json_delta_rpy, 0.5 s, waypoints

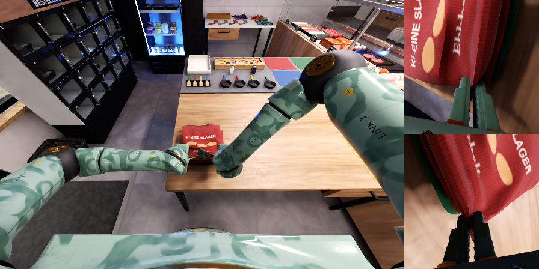R 422 -84 881, 55 -4 -84, 83 -7 55, 7. L 428 75 873, 53 -5 -84, -84 6 -53, 6. Base. Head 0 52. Camera 124 0 1423, 62 0 -78, 0 -100 0

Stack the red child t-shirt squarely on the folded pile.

{"right": {"position": {"x": -1.0, "y": 0.0, "z": -2.4}, "grip": 0.04}, "left": {"position": {"x": -1.6, "y": 0.1, "z": -2.0}, "grip": 0.04}, "base": {"forward": 0.0, "left": 0.1, "turn_left": 0.0}, "head": {"pan": 0.1, "tilt": 0.0}}
